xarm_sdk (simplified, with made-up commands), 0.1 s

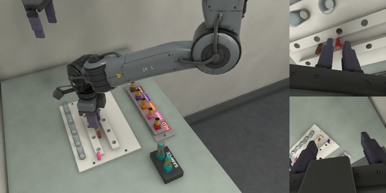R 534 22 265, 0 0 -100, 0 -100 0, 94. L 343 234 44, 0 0 -100, 3 -100 0, 22. Base. Camera 108 760 668, 9 -72 -69, -99 -11 -1
right.set_servo_cartesian([533.8, 22.1, 264.5, 180.0, 0.0, 0.0])
right.set_gripper_position(850)
left.set_servo_cartesian([343.0, 234.1, 44.0, 179.9, 0.1, 1.5])
left.set_gripper_position(199)
base.move(0.0, 0.0, 0.0)

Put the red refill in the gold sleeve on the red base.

right.set_servo_cartesian([533.8, 22.1, 264.4, 180.0, 0.0, 0.0])
left.set_servo_cartesian([343.0, 234.1, 40.0, 179.9, 0.0, 1.4])
left.set_gripper_position(90)
